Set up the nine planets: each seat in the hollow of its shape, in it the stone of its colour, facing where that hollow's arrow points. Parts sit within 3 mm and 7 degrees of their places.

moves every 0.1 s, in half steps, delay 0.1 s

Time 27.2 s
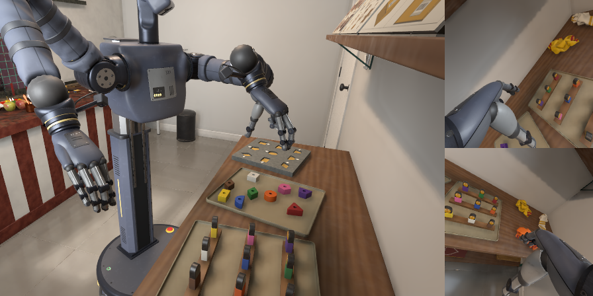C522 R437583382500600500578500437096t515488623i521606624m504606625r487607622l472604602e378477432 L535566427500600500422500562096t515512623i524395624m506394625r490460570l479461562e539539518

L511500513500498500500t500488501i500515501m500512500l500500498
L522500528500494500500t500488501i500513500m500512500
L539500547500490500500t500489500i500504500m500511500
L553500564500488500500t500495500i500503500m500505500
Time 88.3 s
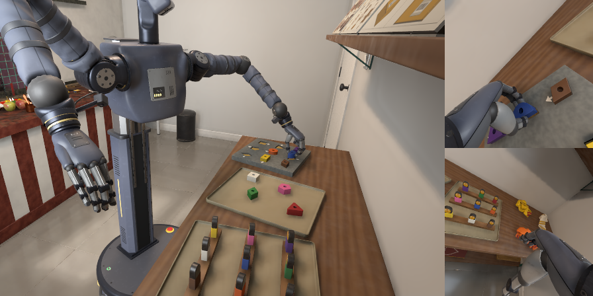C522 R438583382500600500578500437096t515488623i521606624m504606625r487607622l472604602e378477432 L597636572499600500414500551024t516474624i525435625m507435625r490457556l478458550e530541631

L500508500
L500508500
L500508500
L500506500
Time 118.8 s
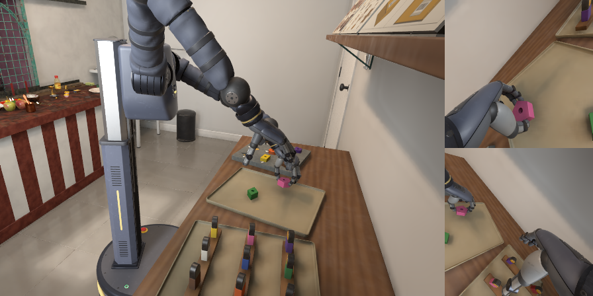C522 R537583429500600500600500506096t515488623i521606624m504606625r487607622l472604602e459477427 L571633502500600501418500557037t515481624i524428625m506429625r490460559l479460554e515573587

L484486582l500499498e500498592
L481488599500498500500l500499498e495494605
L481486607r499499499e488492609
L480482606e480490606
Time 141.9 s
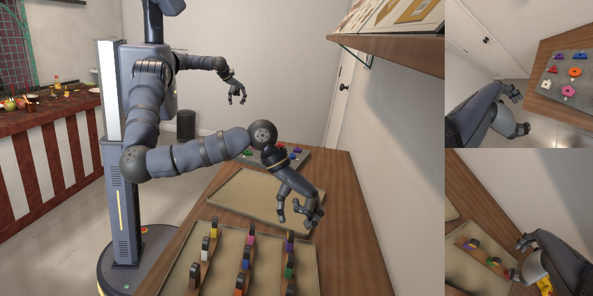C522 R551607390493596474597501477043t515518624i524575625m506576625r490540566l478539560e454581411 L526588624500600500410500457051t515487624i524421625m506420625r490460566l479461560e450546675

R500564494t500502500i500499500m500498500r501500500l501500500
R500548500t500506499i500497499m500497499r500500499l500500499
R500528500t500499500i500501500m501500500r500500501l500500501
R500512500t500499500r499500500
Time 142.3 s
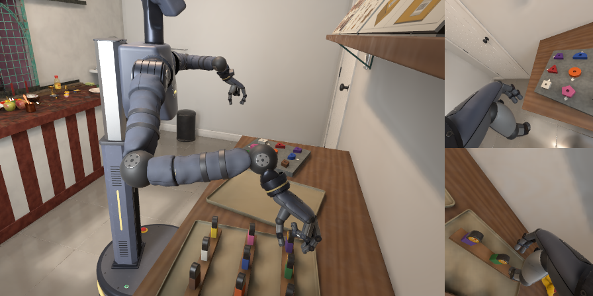C522 R552619388492596472597501475038t515520624i524573625m506574625r490540566l479539559e453585413 L526588624500600500410500457051t515487624i524421625m506420625r490460566l479461560e450546675

Ri500502501m500501501
hold
hold
Rr501500500
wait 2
R501510501500498500500t500504501i500495500m500494500l500500499
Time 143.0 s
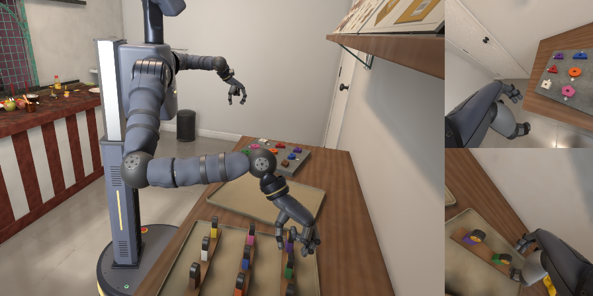C522 R552620388492596472597501475040t515520624i524574626m506574626r490540566l479539560e453586413 L526588624500600500410500457051t515487624i524421625m506420625r490460566l479461560e450546675

R501518501500496500500
R499528501499496499500t500505500i500494500m500494500
R499532501499496499500t500506500i500494500m500494500
R500530500t500506500i500494500m500494500
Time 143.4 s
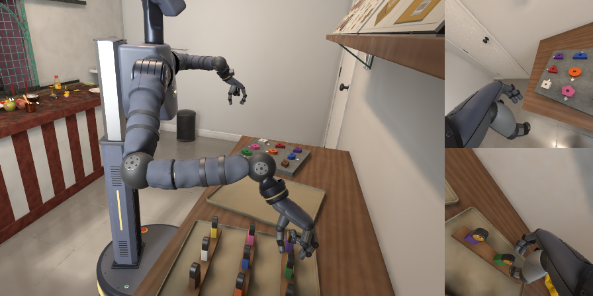C522 R552624388493596471597500477031t515523625i524569626m506569626r491540566l478539559e452587414 L526588624500600500410500457051t515487624i524421625m506420625r490460566l479461560e450546675

R500524500t500505500i500494500m500494500
R501518501t500505500i500494500m500494500
R500512500t500505500i500494500m500494500
Rt500505500i500494500m500494500
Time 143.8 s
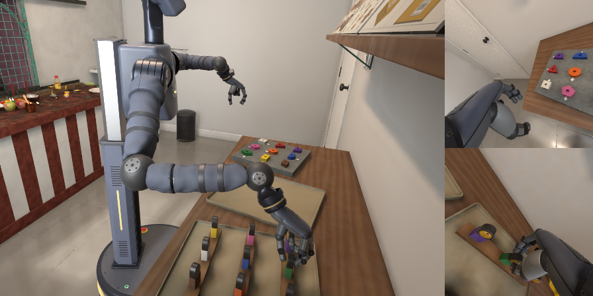C522 R552630389493595471598500478017t515530625i524562626m506561626r491540566l478539559e452589415 L526588624500600500410500457051t515487624i524421625m506420625r490460566l479461560e450546675

R500502500t500502499i500498499m500498499
Rt500509497i499496498m500496498r500500499
Rt501517494i498494497m500494496r500500497l501500497
Rt502521493i498491497m499492496
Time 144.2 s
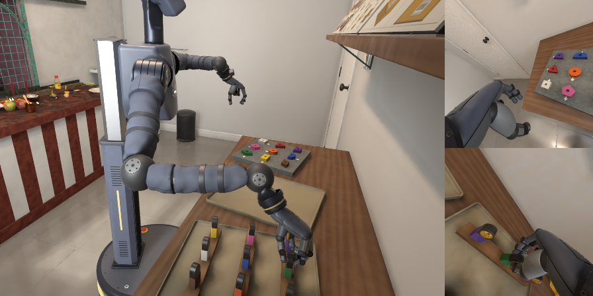C522 R552630388494595471598500478012t515531624i524559625m506559626r491540566l478539559e452589416 L526588624500600500410500457051t515487624i524421625m506420625r490460566l479461560e450546675

Rt502519494m499491496r500500497
R499498501r500500497l501501497
R497490500m500491496
R499476499r499500497
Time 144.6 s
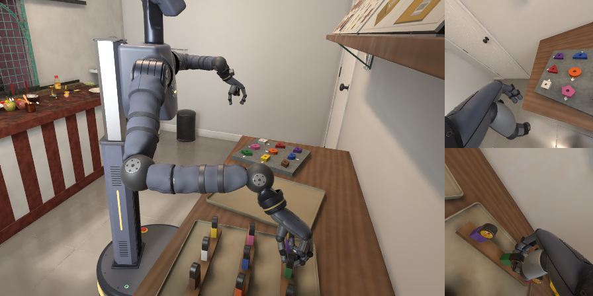C522 R552630389493595471598500478011t515533624i524559625m506559625r491540562l479540555e452589415 L526588624500600500410500457051t515487624i524421625m506420625r490460566l479461560e450546675

R499450501r499500497l500500498
R500428508500498500500
R498418524500494500500r500501497l500500498
R498418544500492500500
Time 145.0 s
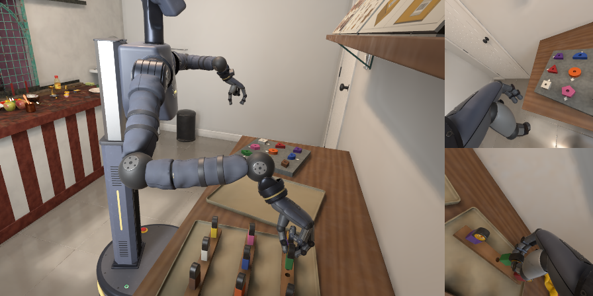C522 R552621389494595471598500479011t515533624i524559625m507559625r490540559l479540553e452586413 L526588624500600500410500457051t515487624i524421625m506420625r490460566l479461560e450546675

R496434568501488501500
R494452589501482501500r500501499l500501499
R492470602500480500500
R492486605500480500500
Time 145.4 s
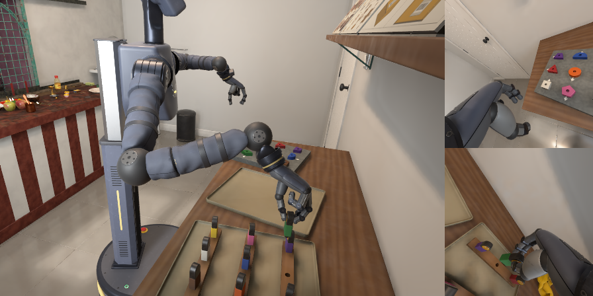C522 R551606403497596471599500488011t515533624i524559625m507559625r490541557l479540552e452582411 L526588624500600500410500457051t515487624i524421625m506420625r490460566l479461560e450546675

R492506605503480500500r499501499l500501500
R494522603501480501500
R495538599500482500500
R494544595501482499500
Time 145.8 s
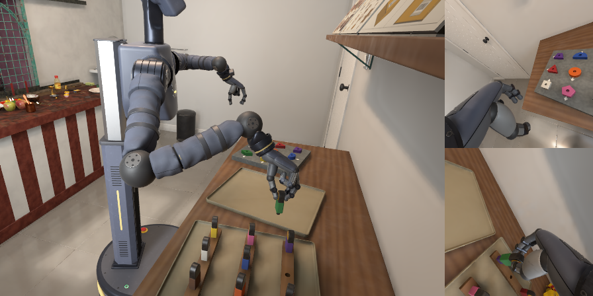C522 R549608429502595470600500505011t515533624i524559625m507559625r490542556l478542551e454587414 L526588624500600500410500457051t515487624i524421625m506420625r490460566l479461560e450546675

R492536599503482500500
R492524602500480500500
R492512605500480500500
R492502607500480500500
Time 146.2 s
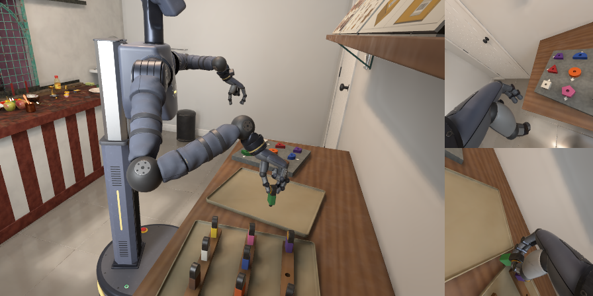C522 R548614448506595471598500518011t515533624i524559625m507559625r490542556l478542551e456592418 L526588624500600500410500457051t515487624i524421625m506420625r490460566l479461560e450546675

R494498606500480500500
R494500606501480501500
R492500607503478500500
R492500607501478499500
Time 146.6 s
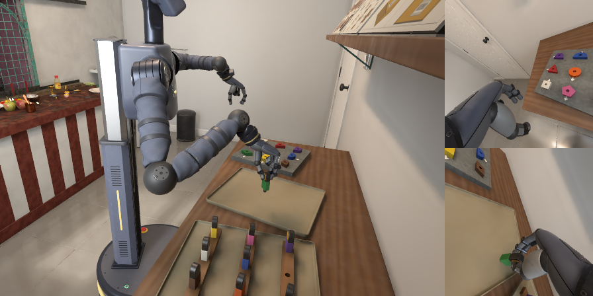C522 R547615472510595472595500532011t515533624i524559625m507559625r490542556l478542551e465598427 L526588624500600500410500457051t515487624i524421625m506420625r490460566l479461560e450546675

R491498606500480500500
R492498605500480500500
R494500606501480501500
R492500607501480501500
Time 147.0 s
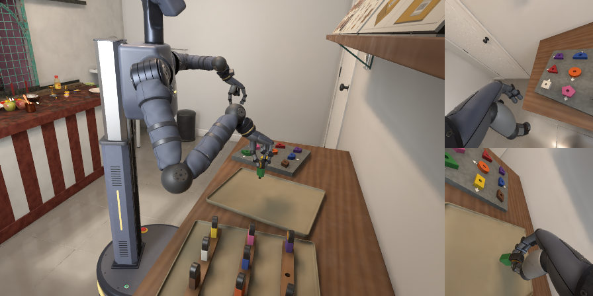C522 R545615499515595474587500549011t515533624i524559625m507559625r490542556l478542551e477605443 L526588624500600500410500457051t515487624i524421625m506420625r490460566l479461560e450546675

R492498607501480499500
R492498605501480499500
R492500605500478500500
R494500606500478500500
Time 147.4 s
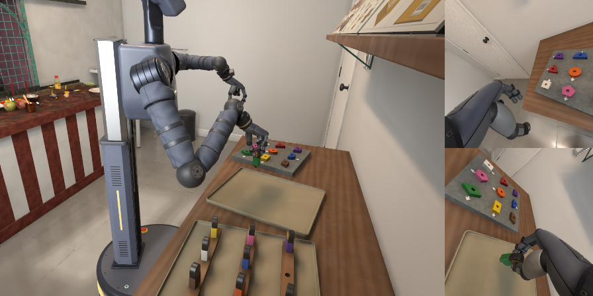C522 R543615523518595477579500562011t515533624i524559625m507559625r490542556l478542551e485608459 L526588624500600500410500457051t515487624i524421625m506420625r490460566l479461560e450546675

R494498606503480500500
R491498606503480500500e543482556
R491498606500480500500e546476553
R494500603500480500500e533484566
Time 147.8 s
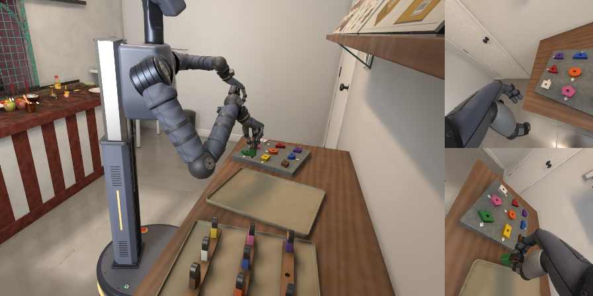C522 R542615547522595480568500574011t515533624i524559625m507559625r490542556l478542551e494605474 L526588624500600500410500457051t515487624i524421625m506420625r490460566l479461560e450545675

R492500605503480500500
R492498602501480499500
R494498586501482499500
R494500566501486501500e518480539
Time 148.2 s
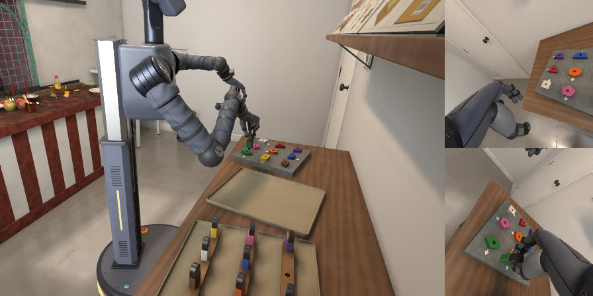C522 R540615570525595483556500583011t515533624i524559625m507559625r490542556l478542551e498602489 L526588624500600500410500457051t515487624i524421625m506420625r490460566l479461560e450546675

R496506540501492501500e520480515
R500512517501496499500e513488499
R499514504e504498493
R500510500
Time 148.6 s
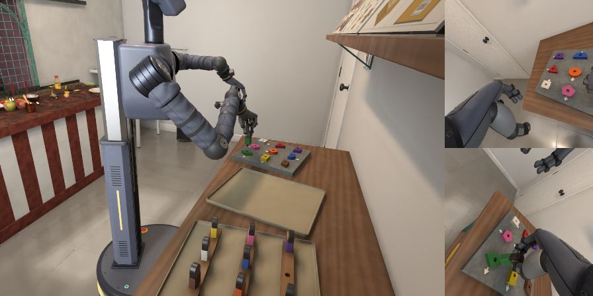C522 R540616577526595484551500586011t515533624i524559625m507559625r490542556l478542551e501599491 L526588624500600500410500457051t515487624i524421625m506420625r490460566l479461560e450545675

hold
hold
hold
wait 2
R500508500
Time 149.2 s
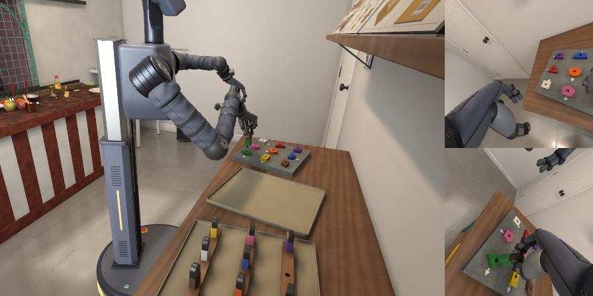C522 R540618577526595485551500586011t515533624i524559625m507559625r490542556l478542551e501600490 L526588624500600500410500457051t515487624i524421625m506420625r490460566l479461560e450546675

R499516501
R499518501
R500518500
R501516499
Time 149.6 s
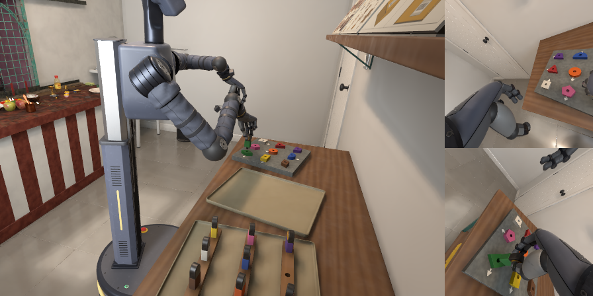C522 R540621578526595485551500586011t515533624i524559625m507559625r490542556l478542551e500601490 L526588624500600500410500457051t515487624i524421625m506420625r490460566l479461560e450546675

R501514499
R499512499
R499510499
R500510500t503518494r500501500
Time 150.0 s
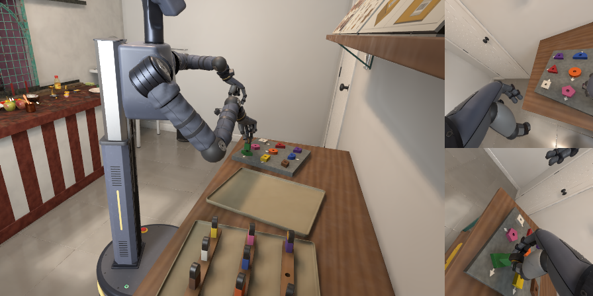C522 R540624577526595485551500586011t515533624i524559625m507559625r490542556l478542551e499602489 L526588624500600500410500457051t515487624i524421625m506420625r490460566l479461560e450546675

R500510500
R500508500
hold
R499502499
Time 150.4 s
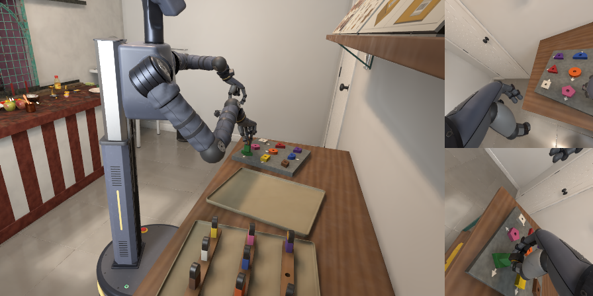C522 R540626578526595485551500586011t516533624i524559626m507558625r490543556l478542551e498602489 L526588624500600500410500457051t515487624i524421625m506420625r490460566l479461560e450546675

hold
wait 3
Rt501509497i499495498m499495498
R500500500t501500500i500499500m500499500
R500498500t500498500i500502500m500502500
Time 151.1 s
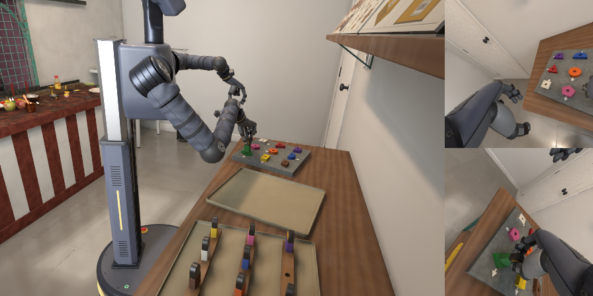C522 R540626577526595485551500586012t516532624i524559625m506559625r490543556l478542551e498602489 L526588624500600500410500457051t515487624i524421625m506420625r490460566l479461560e450546675

R500496500t500498500i500503500m500503500
R500488500t500497500i500504500m500504500
R500476500t500493500i500508500m500509500r500499502l500499501
R500458500i500509500m500509500r500499504l500500503
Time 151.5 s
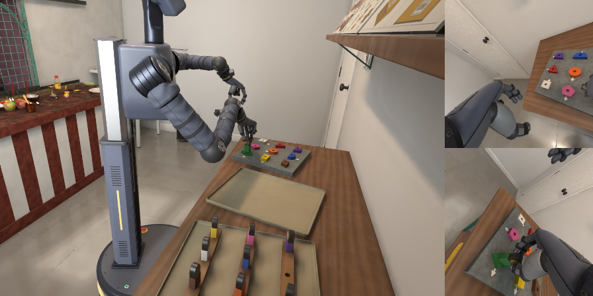C522 R540623577526595485551500586021t516528625i524564626m506564626r490542557l478542551e499602489 L526588624500600500410500457051t515487624i524421625m506420625r490460566l479461560e450546675

R500448497500502500500r500499503l500499504
R500458483500508500500i500503500r500499506
R501474466500514503500l501497504
R504484443500522503500r500499505l501498503
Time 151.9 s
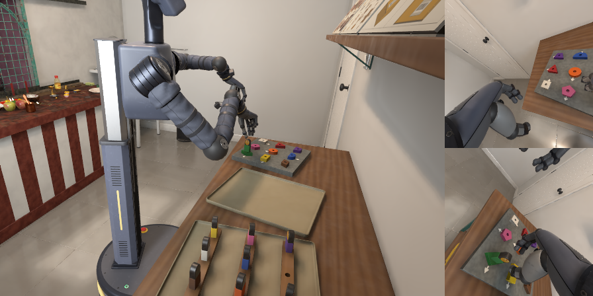C522 R540615575525596484555500584032t515523624i524571626m506570626r490541562l478541555e501600490 L526588624500600500410500457051t515487624i524421625m506420625r490460566l479461560e450546675

R504488427500530503500r500500502l501499503
R503482417501534501500r500500502
R503476411500536500500l500500502
R505478410499538501500e499500459
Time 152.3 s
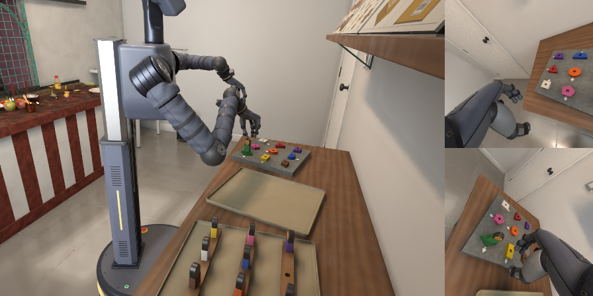C522 R541611556519596480575500567032t515523624i524571626m506571626r490540566l479539559e498603481 L526588624500600500410500457051t515487624i524421625m506420625r490460566l479461560e450546675

R505482410500538503500e515484444
R505490410501538501500e524472430
R506496411501538501500e510482435
R504498418500534503500e492496452
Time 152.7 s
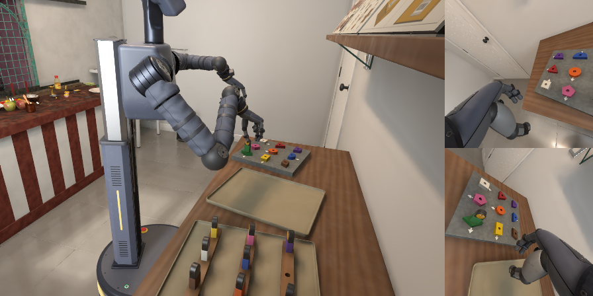C522 R541608536511597477591500542032t515523624i524571626m506571626r490540566l478539560e501599467 L526588624500600500410500457051t515487624i524421625m506420625r490460566l479461560e450546675

R501500432499528501500
R501500455500518500500
R502500473500512500500
R502500487
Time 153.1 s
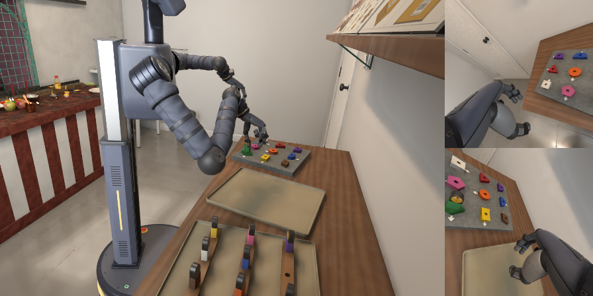C522 R541608525507597476596500528032t515523624i524571626m506570626r490540566l478539560e498600461 L526588624500600500410500457051t515487624i524421625m506420625r490460566l479461560e450546675

hold
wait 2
Rt500499500i500502500m500499499
Rt500492502i499510502m499491494
Rt499479502i496522502m499478478
